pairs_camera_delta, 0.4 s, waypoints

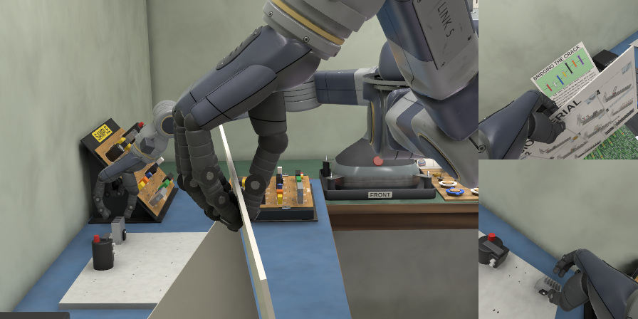R -268 115 1546, -2 97 23, -100 -3 6, 31, tips 15 24 124, 24 70 125, 7 70 125, -10 41 66, -21 39 60. L 0 34 541, 9 95 30, 99 -7 -9, 0, tips 15 -40 124, 22 -52 125, 3 -50 123, -12 -48 121, -28 -50 109. Base. Camera 531, -3 -97 -22

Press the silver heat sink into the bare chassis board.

R: position x=+1 y=+22 z=+5 rotation rx=+0.3 ry=-0.6 rz=+0.2 grip=-5 thumb thumb_x=+0 thumb_y=+4 thumb_z=+0 index index_x=+0 index_y=-4 index_z=+0 middle middle_x=+0 middle_y=-5 middle_z=+0 ring ring_x=+0 ring_y=+0 ring_z=+0 little little_x=+0 little_y=+0 little_z=+0 | L: position x=+0 y=-1 z=+0 thumb thumb_x=+2 thumb_y=-33 thumb_z=-17 index index_x=-3 index_y=+24 index_z=-14 middle middle_x=+1 middle_y=+8 middle_z=-4 ring ring_x=+1 ring_y=+3 ring_z=-2 little little_x=+0 little_y=+0 little_z=+0 | base forward=+0 left=+0 turn_left=+0.0
